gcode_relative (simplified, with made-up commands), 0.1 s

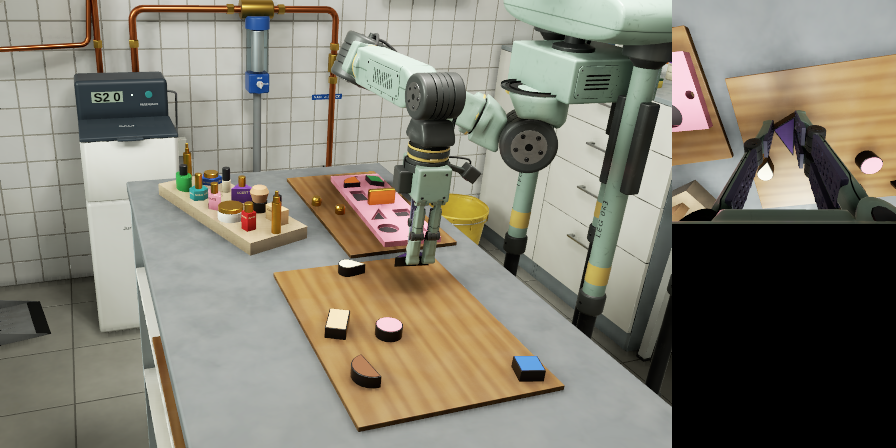R 564 225 65, 1 0 -100, 14 99 1, 25. Base. Camera 1037 1103 545, -32 -85 -41, -94 33 5

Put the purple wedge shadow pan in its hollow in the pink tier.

G91 G1 X-1.8 Y-11.6 Z0.6 A0.2 B0.0 C-7.1 S16.2
